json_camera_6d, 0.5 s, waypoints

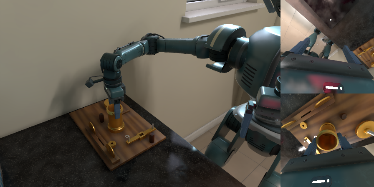R -104 69 804, -1 86 51, -40 -47 78, 65. L 309 107 467, 0 85 52, -91 -21 35, 110. Base. Camera 586, -1 -85 -52
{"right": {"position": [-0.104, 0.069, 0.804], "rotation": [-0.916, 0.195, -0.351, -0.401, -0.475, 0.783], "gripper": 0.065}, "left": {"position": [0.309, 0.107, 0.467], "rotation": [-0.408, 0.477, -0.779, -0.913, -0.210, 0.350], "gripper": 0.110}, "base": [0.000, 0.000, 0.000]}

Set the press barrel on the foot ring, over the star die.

{"right": {"position": [-0.103, 0.072, 0.805], "rotation": [-0.834, -0.293, 0.468, 0.552, -0.426, 0.717], "gripper": 0.055}, "left": {"position": [0.309, 0.107, 0.466], "rotation": [-0.408, 0.477, -0.778, -0.913, -0.210, 0.350], "gripper": 0.110}, "base": [0.000, 0.000, 0.000]}
